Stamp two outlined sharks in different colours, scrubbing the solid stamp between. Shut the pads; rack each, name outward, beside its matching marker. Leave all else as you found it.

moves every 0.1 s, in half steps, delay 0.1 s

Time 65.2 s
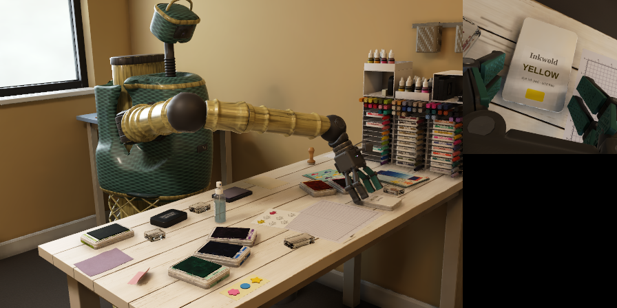C514 R600625627543583465437500422095e464555606

R502500500500500500500
hold
hold
R500502502
R500504502
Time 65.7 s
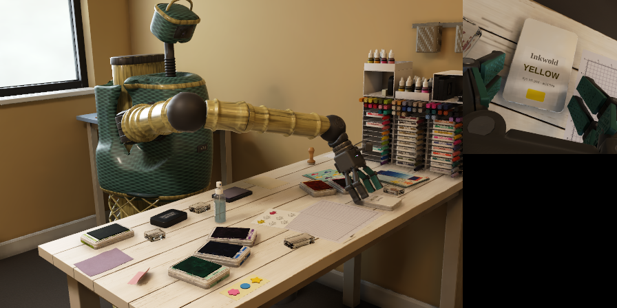C514 R600625627544583465437500422095e464555606

R500506502
R500504500
R500502500499500498477
hold
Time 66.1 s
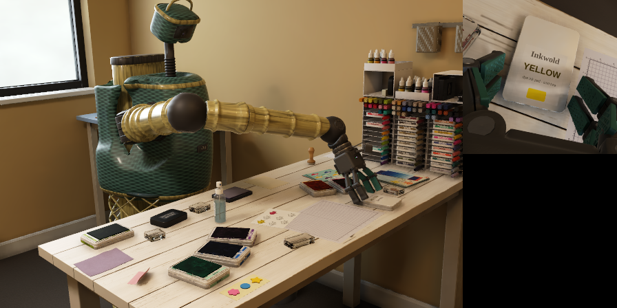C514 R600626628544583465437500422094e464556606

R500500500500500500500
R500500500
hold
hold
R500482502
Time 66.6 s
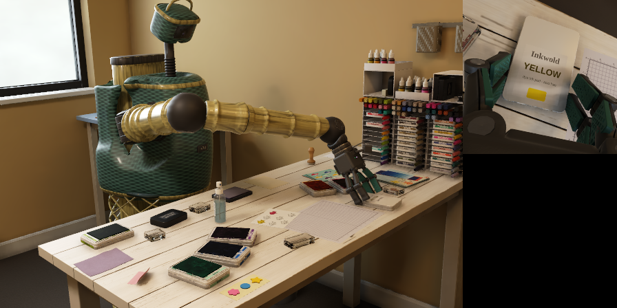C514 R600626628544582464437500422083e464556606

R501454504
R502440519500492500500e491476502
R501452539499480498500e486488497
R501474556497472495500
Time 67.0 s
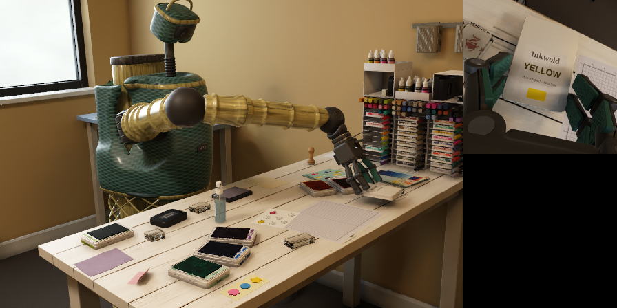C514 R600617632547582467442500418083e463552607

R501484572499466494500
R501486581499462494500
R499488580499462494500e491506494
R499492580499462494500e495510495
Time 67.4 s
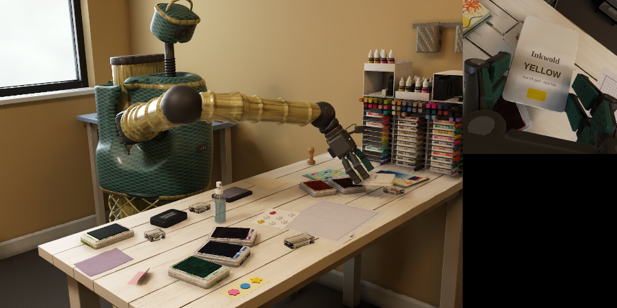C514 R600614646556580478463501407083e461550606

R501492581499460494500e499508498
R501488581499460494500e499506498
R499488580499462496500e502508499
R499490580499462494500
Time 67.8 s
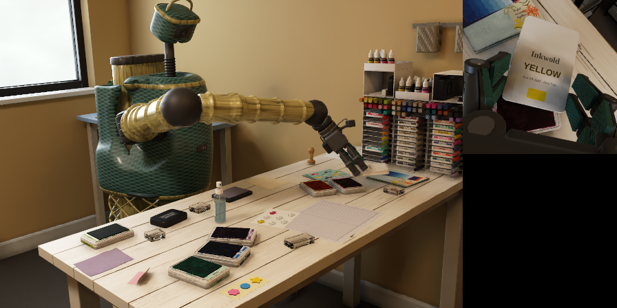C514 R600612665564577496494500400083e461552606

R500490582501460494500
R500490582501460494500
R500490582503462495500e512516501
R499490580503462495500e516524502
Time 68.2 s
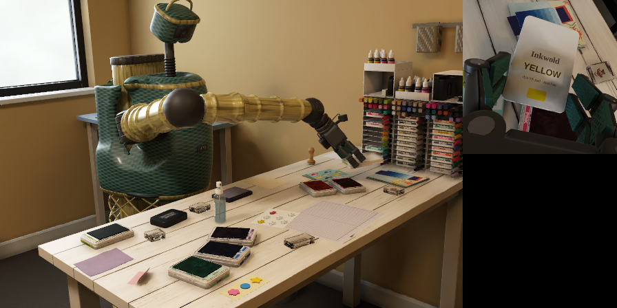C514 R600609682565574515522500403083e463553606

R499490578504462493500e516524502
R499488580504462493500e521524505
R501488581503462495500e529526509
R499492578503462495500
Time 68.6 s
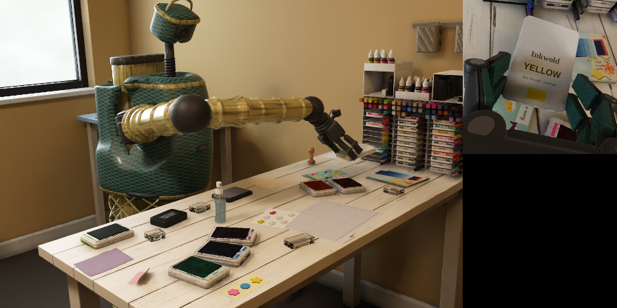C514 R600607697562572532545500411083e466557607

R500490574503460495500
R502492566503466495500
R509494556503476497500e530532511
R515496547503486497500e533524516
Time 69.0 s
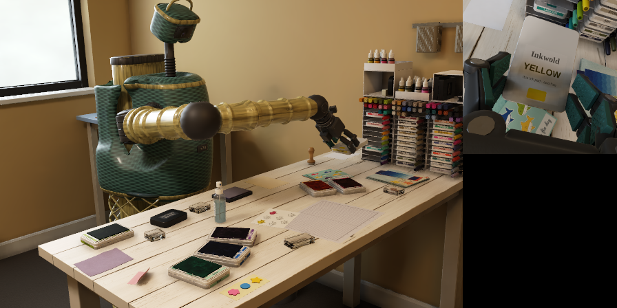C514 R600606712554569548567500426083e473562610

R521498542e534508521
R519498531
R511498515500500500500
hold
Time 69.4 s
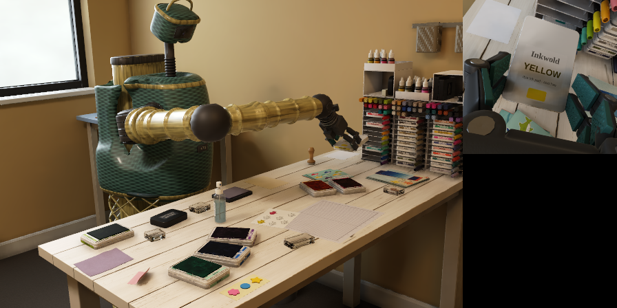C514 R604605720552568551570500429083e480565614

hold
hold
R520500509
R539502518
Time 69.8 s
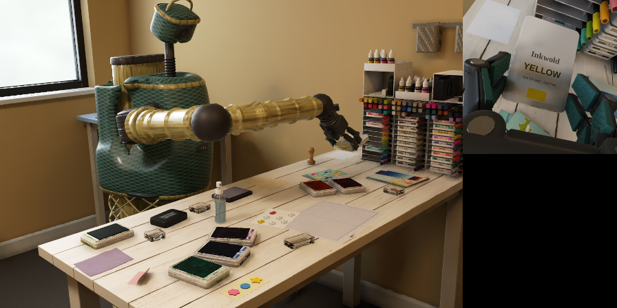C514 R605605720552568551570500429083e482565615

R547502528e542502531
R544500531e543504533
R536498531e536500529
R527500525e527498523
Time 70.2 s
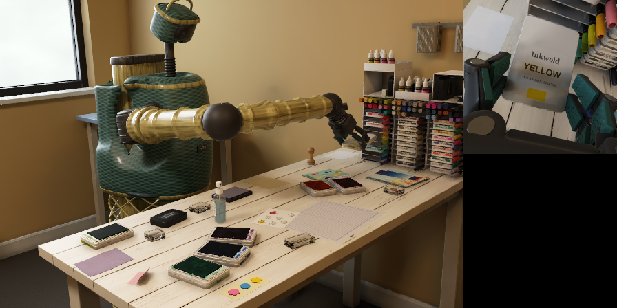C514 R614606726552568551570500429083e488565620

R513498514e512496511
R503498505e503502503
hold
hold
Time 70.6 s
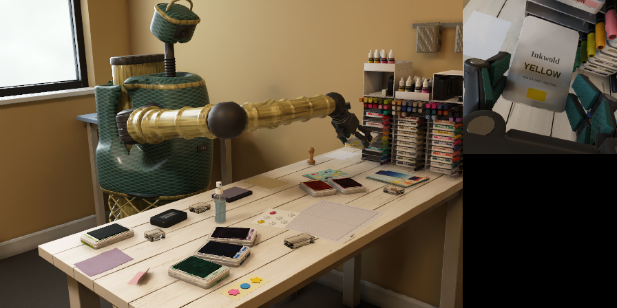C514 R616606728552568551570500429083e492565623

R515500516498500500500
R528500529
R526502529
R515502516500502498500e512502511
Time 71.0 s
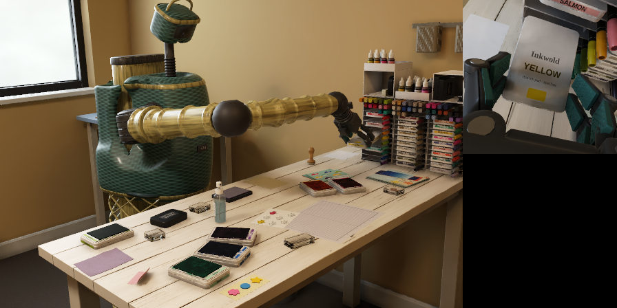C514 R620606732552569551570499429083e495564626

R505502503e505508503
R503502503500500502500
R505492505491500510500
R507482506481500518500
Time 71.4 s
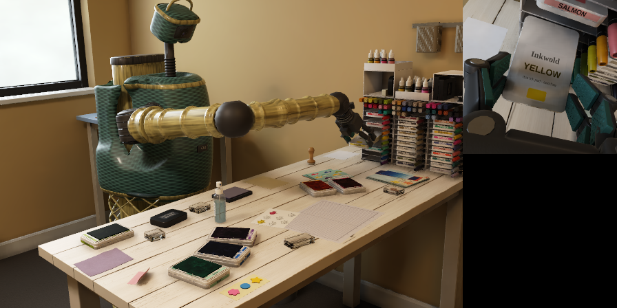C514 R621606733551570549570500428083e498563630

R506480508481500518500
R504484507486500513500
R502492500492500506500
hold
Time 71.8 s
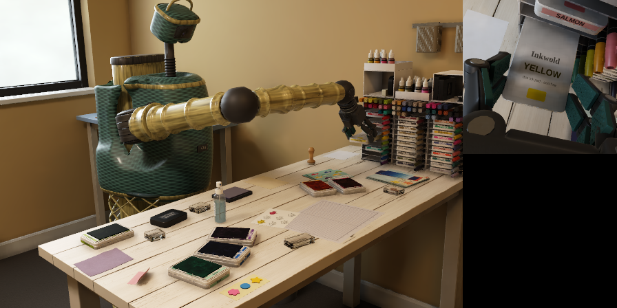C514 R622602735543580542570499429083e502555637

hold
hold
hold
R508496508497500503500
R517494516495500505500e522494528
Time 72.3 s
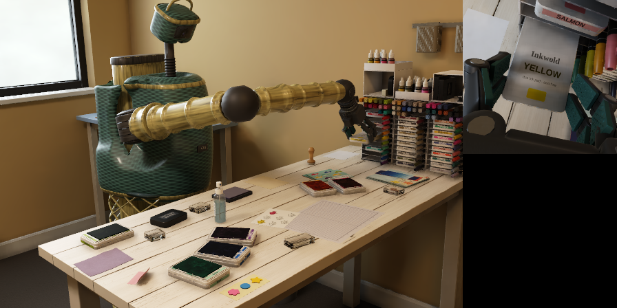C514 R623602735543580541570499429083e503555638

R520494521492500506500e525494533
R516496518495500505510e522492530
R510498509497500503507
hold
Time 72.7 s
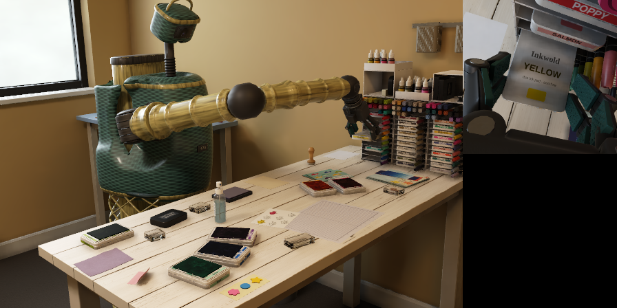C514 R626601739539583539570500429092e508554643

hold
R495498497
R478500480
R460502461500500498500e462498454
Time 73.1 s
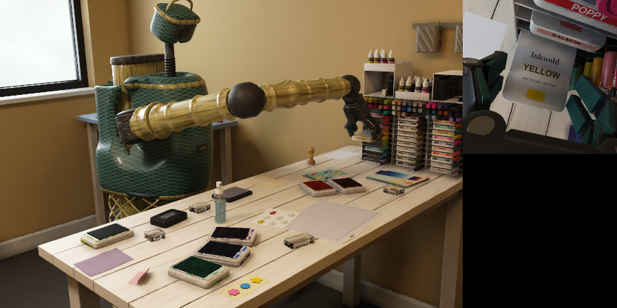C514 R624601737539584538570500429091e506553642

R449510448503500495500e448512436
R449520448508500492500e441524428
R467526467511500490500e456532444
R487524486511500490500e477532468
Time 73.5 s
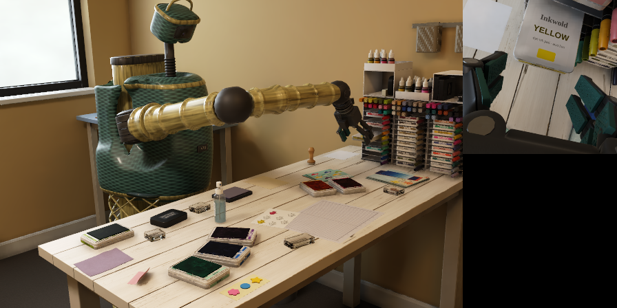C514 R615604727545579542570499428091e495557628

R500518500e491524485
hold
R500498502
R500500502500500500460
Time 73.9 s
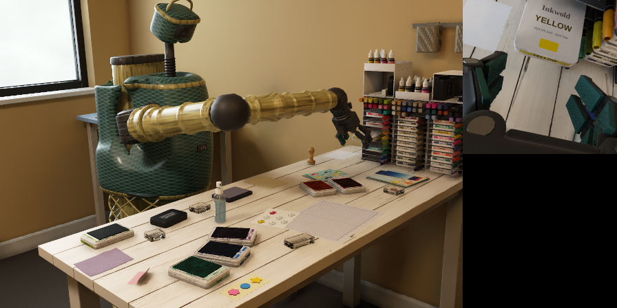C514 R615607727546577544570499428091e494560626

R500500500500500500460
R500500500500500500460
R500500502500500500475
hold
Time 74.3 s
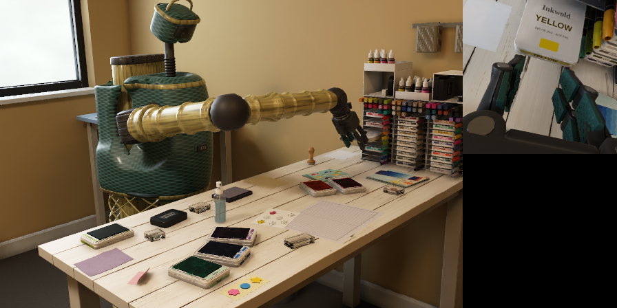C514 R615607727546577544570499428047e494560626

hold
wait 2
R510496509
R522494520
R527494525502500500500
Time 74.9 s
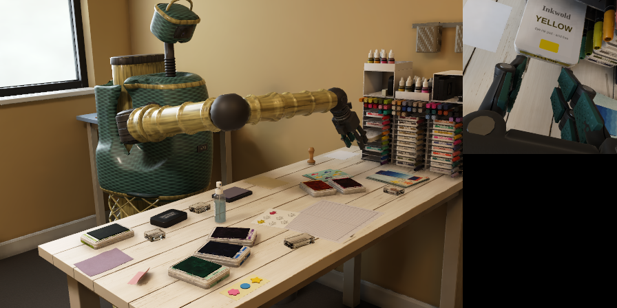C514 R616606728546577544570499428046e495559627

R527494525
R532494528e530506530
R539496532e535508535
R541500535e538506540
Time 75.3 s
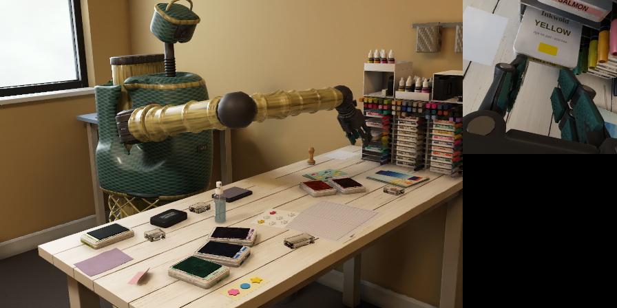C514 R623605734546577545570500429046e503560635

R539500532e530502536
R531500524e527506531
R523500516
R512498509
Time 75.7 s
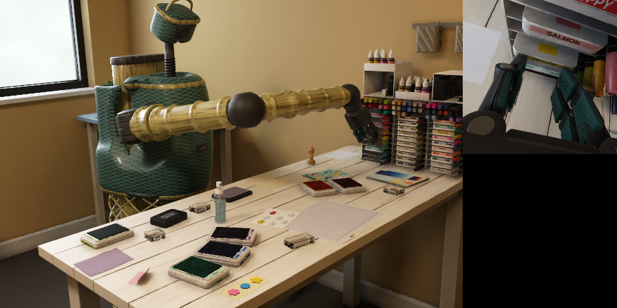C514 R630605740546577545570500428046e508561642

hold
hold
hold
R477500478
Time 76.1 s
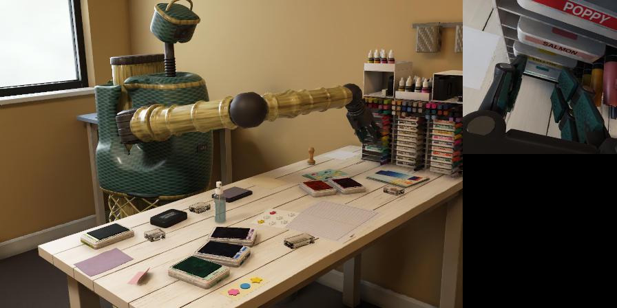C514 R631605741546577545570500428046e509561642

R453500456
R434500434e437498429
R431504430500502500540e433502428
R448504442499512504540e448484452
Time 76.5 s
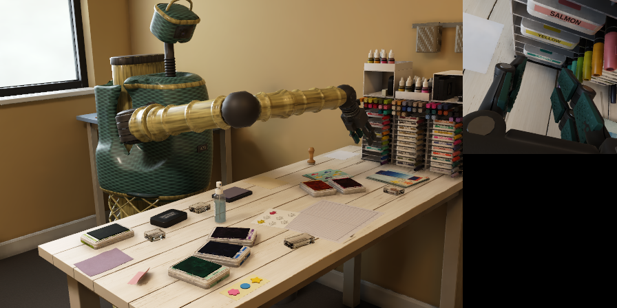C514 R621605731547576544569499428046e497560629

R466502461498524510540e468462480
R476504472497532512525e479452495
R476506472499536514500
R476506465499536512500
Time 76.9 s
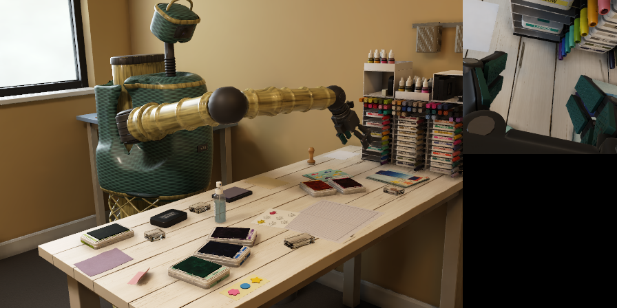C514 R615606723550579536557502418092e492553626

R474506465497536512500
R472506464497536512500e483456504
R472506462497536514500e485462504
R474506463497536512500e488464507
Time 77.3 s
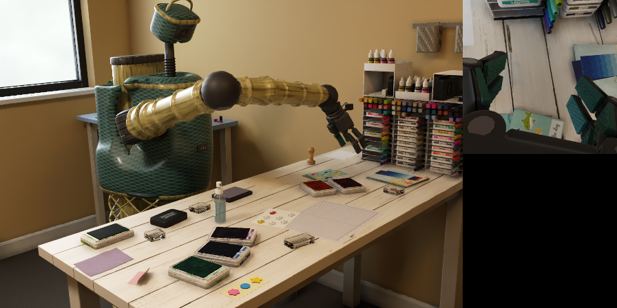C514 R609607715551583522533505406091e488543627

R474506465497536512500e489462510
R473506467497536512500e491464510
R474506465497536514500e491466510
R474506465497536512500e493472511
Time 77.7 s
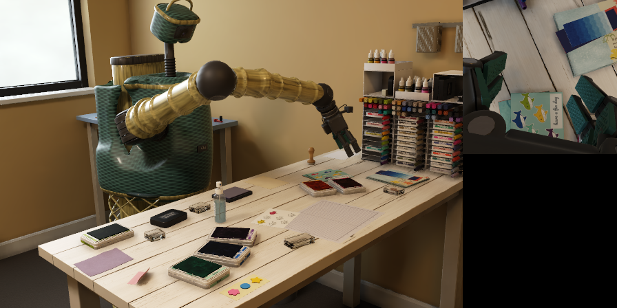C514 R602609706547588506502505400091e484533628

R474506465497536512500e493474511
R472506464497536512500e495474511
R474506465497536514500e497476512
R474506465497536512500e496478509
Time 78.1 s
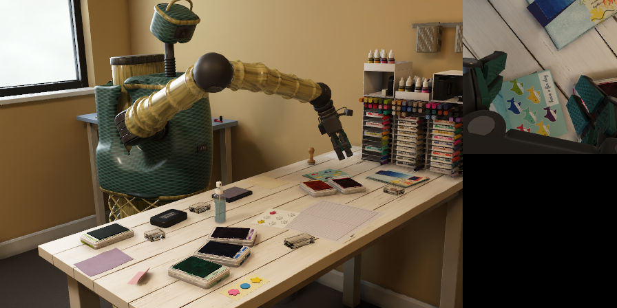C514 R597610698539592493475503403091e483528630

R472506464499536512500e496482507
R468506461503536513500e488490497
R465506457507534512500e481500485
R464508452510534511500e475504477
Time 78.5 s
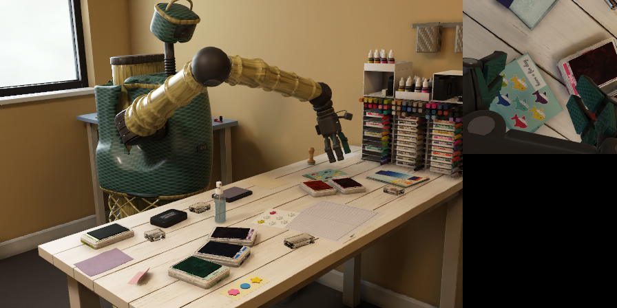C514 R591611691530594485453501412091e481526630

R462508452510534511500e471504474
R460510451512534511500e469506474
R462510452512534511500e467506474
R463508450512534511500e467508474
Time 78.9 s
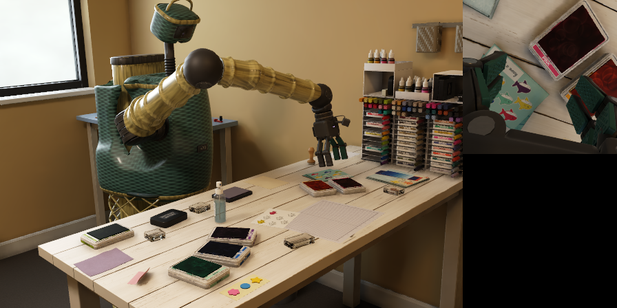C514 R582614679518598487430503429091e473527623

R462508452512534511500e467510474
R460508451512536511500e465510473
R460508451510536511500e465510473
R462508452510534509500e465512473
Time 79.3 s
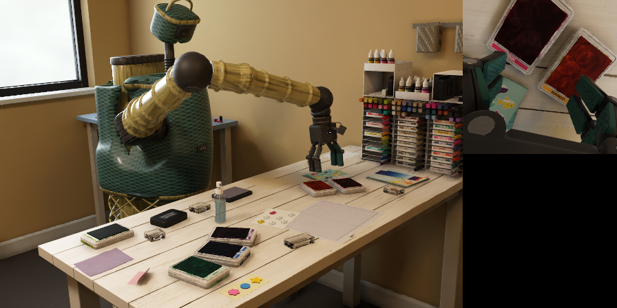C514 R575615670509599492415503447091e468529619

R466506455510532509500e465510475
R472504464508526508500e473506483
R481504477507518506500e482508487
R490502489
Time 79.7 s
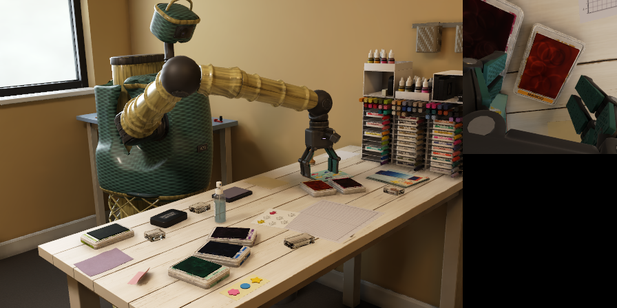C514 R568617660501600498405501468091e460531614

hold
R500500502500500502500
hold
R500502500
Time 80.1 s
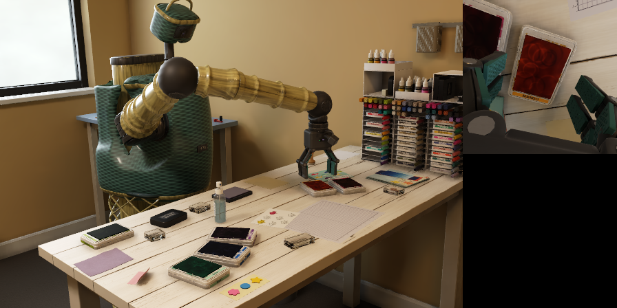C514 R566617659500600500404500472091e459532613

R500514500
R500528502
R499536504
R500532502500502500500e507516496
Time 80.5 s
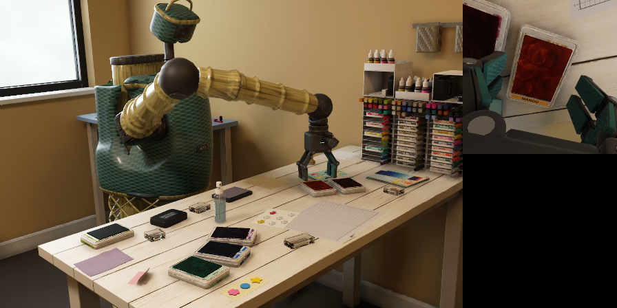C514 R566621659499600500404499472091e460533613

R500528500e505518495
R500524500
R500516500
R500508500
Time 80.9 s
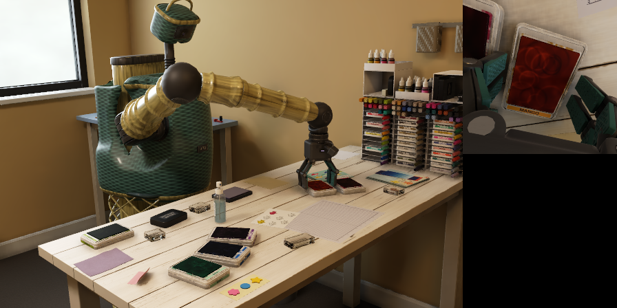C514 R566627659499600500404499473091e461536612

hold
hold
R500500502500500500486
hold
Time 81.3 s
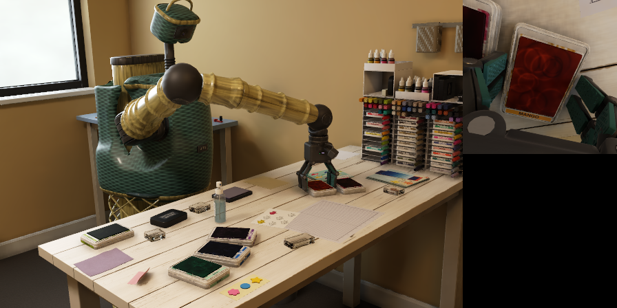C514 R566628659499600500404499473091e462536612

R502500500
hold
hold
hold
